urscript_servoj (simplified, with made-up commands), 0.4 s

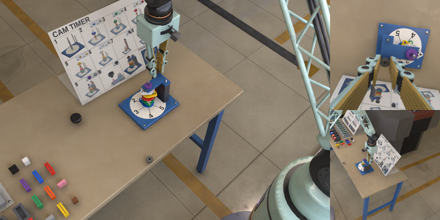R joints 1 36 116 -1 27 0, 708 -14 949, 1 0 -100, 1 100 0, 23. Torso joints 155. Camera 85 585 1860, 41 -43 -80, -68 -73 5
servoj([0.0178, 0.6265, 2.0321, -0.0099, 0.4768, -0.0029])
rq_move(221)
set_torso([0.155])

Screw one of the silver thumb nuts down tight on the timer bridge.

servoj([0.0218, 0.6273, 2.0297, 0.0069, 0.4861, 0.6403])
rq_move(237)
